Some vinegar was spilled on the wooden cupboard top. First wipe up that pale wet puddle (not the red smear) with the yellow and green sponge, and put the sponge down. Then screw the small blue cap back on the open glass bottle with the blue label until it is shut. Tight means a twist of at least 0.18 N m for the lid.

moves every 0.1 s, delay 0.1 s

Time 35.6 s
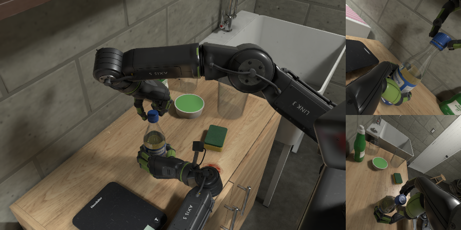C542 R489640406501600500578499562034t515521624i523570625m507571625r490543557l478542551e544585386 L489678412474526593596501527049t516481624i520418625m504416625r488414621l472414609e496679307

R501499500500454500500t500499500i500503500r500498507l501498506e530485534
R500498499500451501500m499500500r500499504l501499503
R501498498500451500500i500498501r500500504l501498503e533489531
R501498498500451500500r500500502l501499503
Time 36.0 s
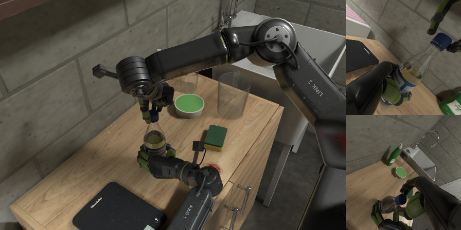C542 R489640406501600500518500598038t515520624i523573625m506573625r490541563l479539556e558579400 L489678412474526593596501527049t515481624i520418625m504416625r488414621l472414609e496679307

R501499500500452500500r500500502
R501499500500452500500r500500502
R501500499500451500500r500499501l500500501
R501500499500451500500r500499501
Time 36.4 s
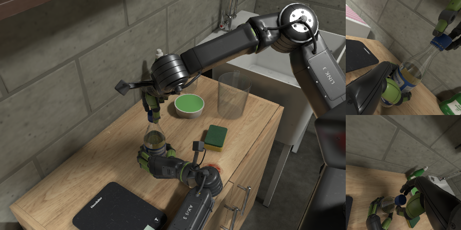C542 R489640406500600500447500585037t515520624i523572626m506573625r490541565l479539559e573580414 L489678412474526593596501527049t515481624i520418625m504416625r488414621l472414609e496679307

R501500499500452500500
R501500499500452500500 Lt501466490r500505499l499502500
R501500500500452500500
R501500500500453500500
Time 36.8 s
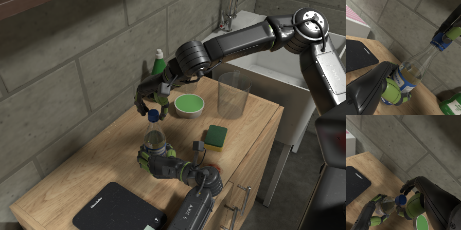C542 R489640406500600501404500528037t515520624i523572626m506573625r490540566l479539559e585590427 L489678412474526593596501527049t515481624i520418625m504416625r487414621l472414609e496679307

R501499500499462500500e505531517 Lr500506500l501503501
R501499500499474500500
R502499499500486500500
R501499498500495500500
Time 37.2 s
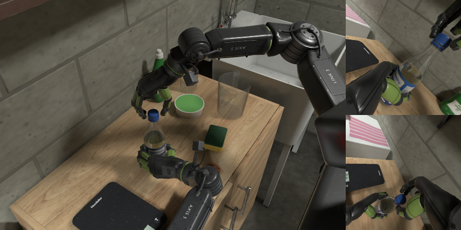C542 R489640407499600500401499486037t515520624i523572626m506573625r490540566l479539559e586599432 L489678412474526593596501527049t515482624i520418625m504416625r487414621l472414609e496679307

Ll500502500
hold
R501499499
hold
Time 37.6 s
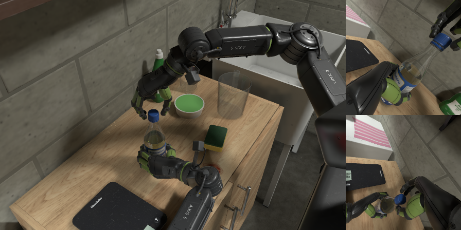C542 R489640406499600500401499485037t515520624i523572626m506573625r490540566l479539559e586599432 L489678412474526593596501527049t515482624i520418625m504416625r487414621l472414609e496679307

hold
R501499498
hold
hold
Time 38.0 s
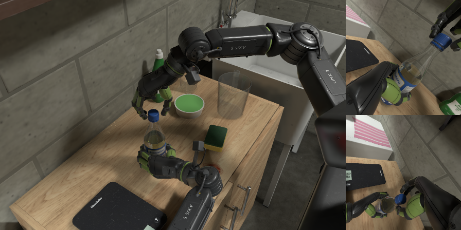C542 R489640406500600500401500485037t515520624i523572626m506573625r490540566l479539559e586599432 L489678412474526593596501527049t515482624i520418625m504416625r487414621l472414609e496679307

Rt500502500i500496500m500498500
Rt500504500i500494500m500495500
Rt500504500i500494500m500495500
Rt500504500i500498499m500495500
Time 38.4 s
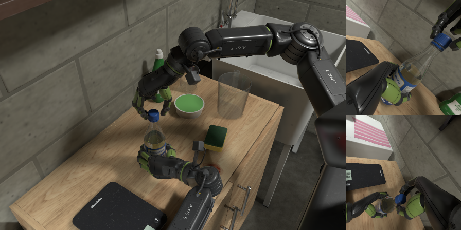C542 R489640406499600500401499485030t515523624i524568626m506569625r490540566l479539559e586599432 L489678412474526593596501527049t515482624i520418625m504416625r487414621l472414609e496679307

Rt500503500m500495500
R501499499t500504500m500495500
Rt500507498i500494499m500496498
Rt501520494i499488497m500490495r500500497l500501498
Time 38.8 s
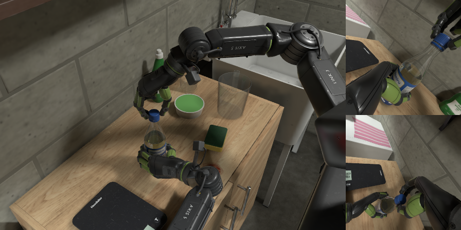C542 R490640407499600500401499485026t515525624i524567625m506566626r490540566l479539559e586599432 L489677412474526593596501527049t515482624i520419625m504416625r487414621l472414609e496679307

Rt503532488i498482495m499485493l501500497
R501498498500513500500t504532488m499484493r500500497l501501497
R501498498500532500500t503528490i497485495m499485494r500500497l501501497
R500498497500544500500t503524492i497486496m500487495r500500497
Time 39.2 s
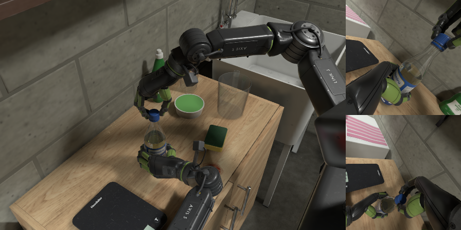C542 R490640407500600500400500499023t515528624i525565625m506566625r490540562l479540556e586598432 L489677412474526593596501527049t515482624i520419625m504416625r487414621l472414609e496679307

R500498497500549500500t503525491m500486495r500500497l500500498 Lt503465490i500516499l500503501
R500498498500551500500t504531488i498483494m500484493r500501497l500500498
R500497499500552500500t504532487i497482494l500500498e469475470
R500497499500553500500r500501498l500501498
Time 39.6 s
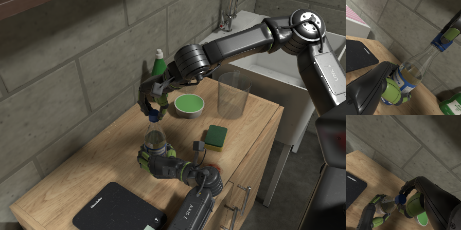C542 R490640407500600499432500573023t515527624i524565625m506565625r490541558l479540553e577585420 L489678412474526593596501527049t515482624i521419625m504417625r487414621l472414609e496679307

R500497498501554500500r500501498 Lt503465489l500501500
R500497497501549500500l500501499
R500497497500537500500
R501496498500527500500t505532487m500483492r499501499l500501499
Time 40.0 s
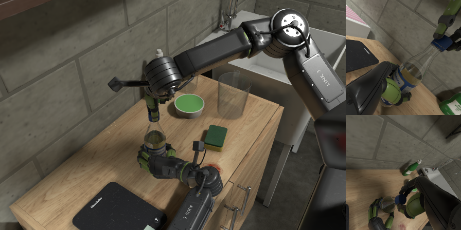C542 R489640406500600500495500600023t513527624i523565625m506566625r490542557l478541551e563582408 L489677412474526593596501527049t515482624i521419625m504417625r487414621l472414609e496679307

R502497499500523500500
R502497499500520500500
R501497498500515500500t510532487r500501500e488501489
R500497498500510500500
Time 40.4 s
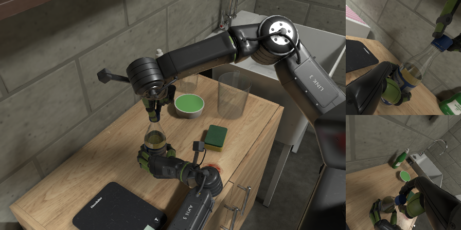C542 R489640406500600500523500597023t509528623i524564625m508566625r490543556l478542551e557583403 L489677412474526593596501527049t514482624i521419625m504417625r487414621l472414609e496679307

R501497499500508499500t513533487m498481492
R502497499500508499500
R501497499500508500500
R501497499500508500500t514533486m498481491
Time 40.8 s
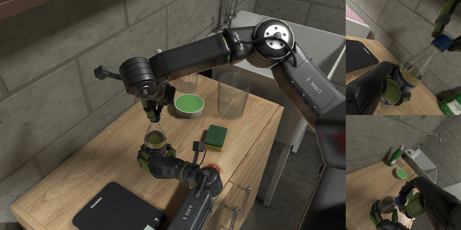C542 R489640406500600500534499594022t510528624i524564625m507566626r490543556l478542551e555583401 L489677412474526593596501527049t514482624i521419625m504417625r487414621l472414609e496679307

R501497499500508500500
R501497498500508500500
R501499499500497500500t515533486 L501497499500500500500
hold
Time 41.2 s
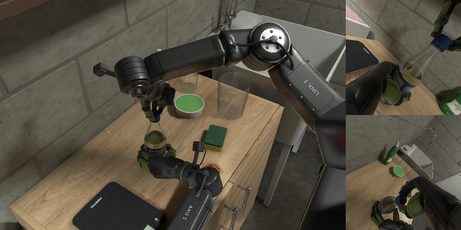C542 R489640406500600500539499592022t511528624i524564625m506566625r490543556l478542551e554584401 L489677412475526593597501526049t514482624i521419625m504417625r487414621l472414609e495679306

Lt505465489l500503501
hold
Rt514533486
Rt509519494i498491497m500490496 Ll500501500
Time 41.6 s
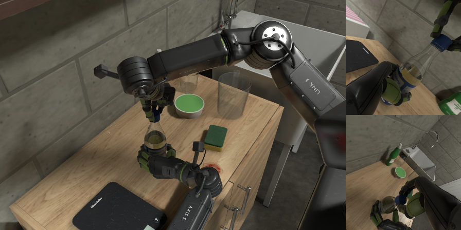C542 R489640407500600500536500593022t512527624i524564625m506566625r490543556l478542551e554584401 L489677412475526593597501526049t515482624i521419625m504417625r487414621l472414610e495679306

R501498498t501502500i500499500m500499500
Rt500498500i500502500m500502500
Rt501497500i500504500m500504500
Rt502492500i500509500m500509500r500499502l500499501
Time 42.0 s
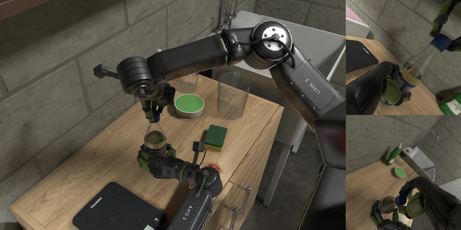C542 R489640406500600500537500593028t512524624i524567625m506568625r490543556l478542551e554584401 L489677412474526593597501526049t515482624i520419625m504417625r487414621l472414609e495679306

Rt503481500i500520500m500517500r500498503l500498504
R501499499t502486500i500516500m500513500r500497504l501497504
Ri500509500r500499506l501499505
Rt501499500i500501500
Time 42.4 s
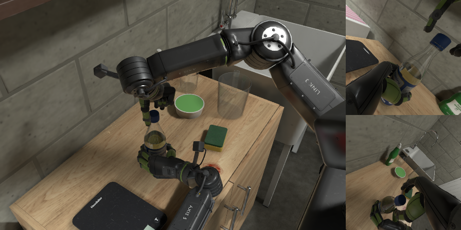C542 R489640406500600500537500593060t514509624i524584626m506583626r490540560l478539555e554584401 L489677412474525593596501526049t515482624i520419625m504417625r487415621l471414609e496679307

Rr500500504l500500503
hold
Rt500501500r500500502l500500502
R501498499
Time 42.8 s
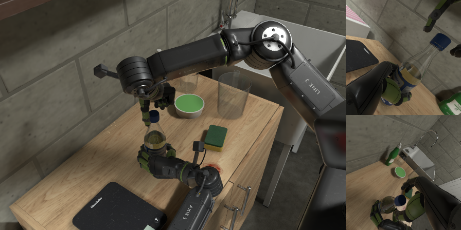C542 R489640406500600500537500593060t515509624i524584626m506584626r490540565l478539559e554584401 L489677412474525593596501526049t515482624i520419625m504417625r487415621l471414609e496679307

Rr500500501
R501491499
R501477499 Ll501502500
R507468503500499500500
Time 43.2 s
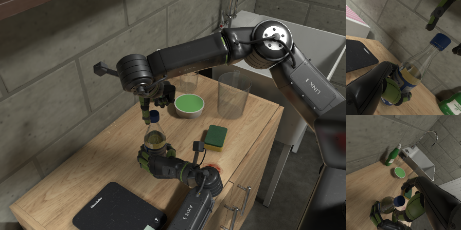C542 R489636407500600500537500593060t515509624i524584626m506584626r490540566l478539559e555582400 L489677412474525593596501526049t515482624i520419625m504417625r487415621l472414609e496679307

R519467511500495500500
R529472520500492500500e536480515
R536479526500490500500e544479516 L501498499
R539485528500490500500e547486520 L500493499
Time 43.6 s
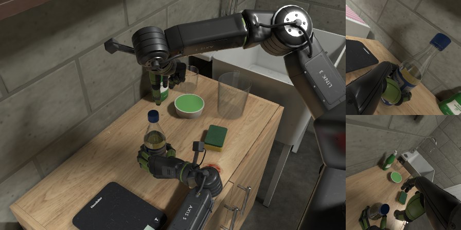C542 R500624415500600500527500596060t515509624i524584626m506584626r490540566l478539559e569574405 L489677412474525593596501526049t516482624i520419625m504417625r487415621l472414609e496679306

R539487528500490500500e547494522 L499483499
R534488524500491500500 L491476500500498500500
R526490518500493500500 L476481502499495500500
R517493511500495500500 L463489504499492500500t503465490l500502500e494488506
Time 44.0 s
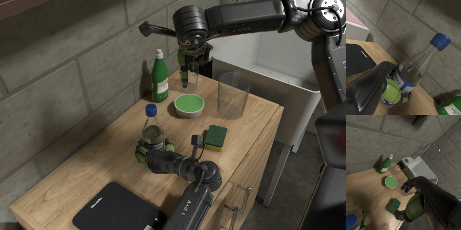C542 R514620427500600500514500599060t515509624i524584626m506584626r490540566l478539559e587573414 L484671413471526592596501530049t516482624i520419625m504417625r487415621l472415609e494676308

R507496504 L457495505500491500500e495488506
L455497505500491500500e496489507
L455497505500491500500l501503501e497489509
L456496505500491500500e499488511
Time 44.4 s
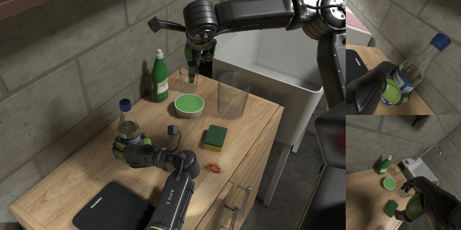C542 R516619428500600500512500599060t515509624i524584626m506584626r490540566l478539559e589573415 L467670415461526588591501541049t515482624i520419625m504417625r487415621l472415609e492672310

L457496506500491500500e498482514
L456497506500491501500t502465489l501501500e494472516
L456498505500491501500e494465519
L456497505500491500500e501467522
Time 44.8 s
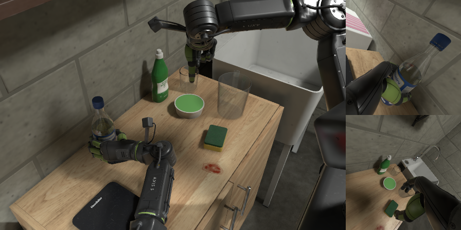C542 R516619428500600500512500599060t515509624i524584626m506584626r490540566l478539559e590573415 L444670419448525582584502554049t515482624i520419625m504417625r487415621l472414609e490661318

L458498504500491500500e511476525
L468503503499493500500e518488524
L483510500499496500500e519500517
L495514498e516508511
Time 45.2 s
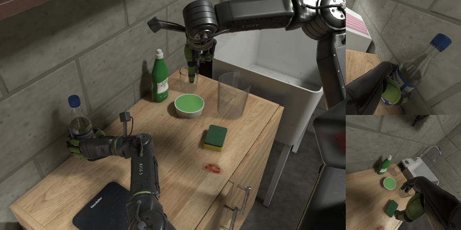C542 R516619428500600500512500599060t515509624i524584626m506584626r490540566l478539559e590573415 L430673420440525576579502562049t515482624i520419625m504417625r487415621l472414609e496655327

L500513497e513510507
L501507498e510506505
L501501498e505502504
Le501500503
